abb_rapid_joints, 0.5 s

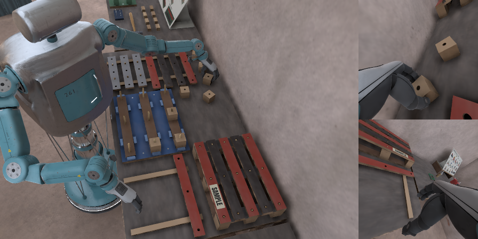R joints 52 28 -50 87 34 -71 32, 581 -160 149, 0 0 -100, 98 20 0, 82, tips 15 -2 125, 21 95 126, 4 95 126. L joints 6 48 41 47 58 -58 -47, 319 730 39, 0 0 -100, -95 -30 0, 44, tips 15 -15 124, 21 -75 125, 4 -75 125. Torso joints 417. Base. Camera 988 -410 1245, -38 50 -78, 76 65 5
T_ROB_R: MoveAbsJ [52.0,27.8,-49.7,87.1,33.6,-70.8,31.6], vmax, fine, tool0;
T_ROB_R: g_MoveTo 82.0;
T_ROB_R: Set_thumb [14.6,-2.2,124.7];
T_ROB_R: Set_index [21.0,94.8,125.7];
T_ROB_R: Set_middle [3.5,94.8,125.5];
T_ROB_L: MoveAbsJ [6.3,47.7,40.6,47.1,58.0,-57.9,-47.0], vmax, fine, tool0;
T_ROB_L: g_MoveTo 44.3;
T_ROB_L: Set_thumb [15.3,-15.5,124.3];
T_ROB_L: Set_index [20.9,-74.5,125.2];
T_ROB_L: Set_middle [4.0,-74.9,125.2];
Set_torso [417.2];
Set_base [0.0,0.0,0.0];

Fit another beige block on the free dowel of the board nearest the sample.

T_ROB_R: g_MoveTo 82.3;
T_ROB_R: Set_thumb [14.7,-2.1,124.7];
T_ROB_R: Set_index [21.0,95.0,125.6];
T_ROB_R: Set_middle [3.6,95.1,125.5];
T_ROB_L: MoveAbsJ [0.4,47.3,43.6,57.3,58.5,-62.9,-42.7], vmax, fine, tool0;
T_ROB_L: g_MoveTo 29.6;
T_ROB_L: Set_thumb [16.4,-36.3,120.8];
T_ROB_L: Set_index [20.9,-60.9,122.8];
T_ROB_L: Set_middle [3.9,-64.9,123.2];
Set_base [-0.2,0.0,0.0];
